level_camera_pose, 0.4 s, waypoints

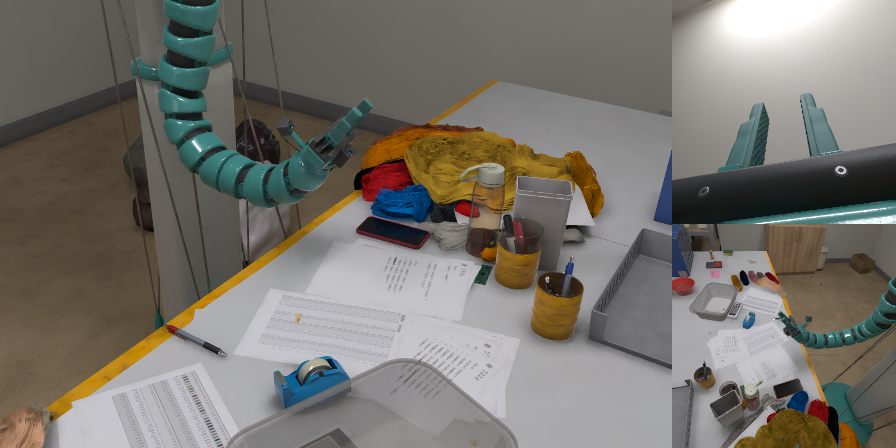R 49 480 1231, 51 -79 -34, -49 6 -87, 31. Camera 1586, 1 50 87, 100 -2 0
R512620558551421466451506413031

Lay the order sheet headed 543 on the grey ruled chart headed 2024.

R532631537576461448453521414031
